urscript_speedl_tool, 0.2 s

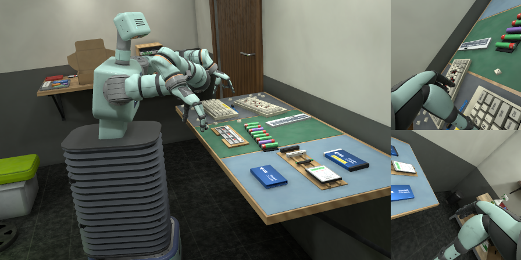R -36 361 1034, 0 100 0, 61 0 -80, 81, tips 13 -10 103, 18 89 104, 3 90 105. L 100 469 1772, -1 100 0, -100 -1 1, 59, tips 13 10 103, 13 -86 105, 5 -36 63. Base. Camera 1413, -3 35 94, 100 9 0

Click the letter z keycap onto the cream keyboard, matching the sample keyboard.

speedl(in_tool([0.000, 0.000, 0.000, 0.00, 0.00, 0.00]), a=5) # right
rq_move(0) # right
set_thumb([0.000, 0.000, 0.000]) # right
set_index([0.000, 0.000, 0.000]) # right
set_middle([0.000, 0.000, 0.000]) # right
speedl(in_tool([0.022, 0.071, 0.019, 0.00, -0.01, 0.80]), a=5) # left
rq_move(129) # left
set_thumb([0.000, -0.037, -0.024]) # left
set_index([0.000, 0.043, -0.039]) # left
set_middle([0.000, 0.000, 0.000]) # left
set_base([0.000, 0.000, 0.00])
